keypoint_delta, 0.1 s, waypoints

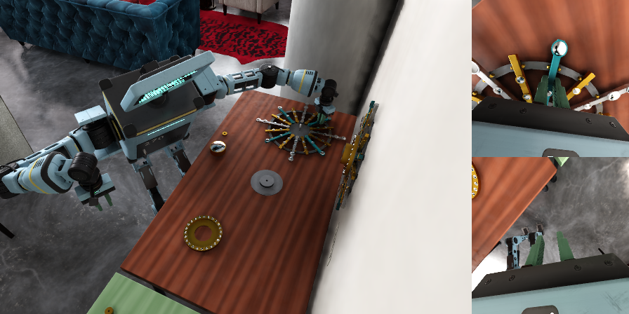R -472 922 603, 0 100 -1, -82 0 -57, 26. L 458 1097 1256, 0 100 -1, 45 -1 -89, 11. Base. Camera 1120, 0 74 67, 100 0 0

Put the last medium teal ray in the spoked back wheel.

R500499499501501502501501502 L498488498499500514509500494 B501500500
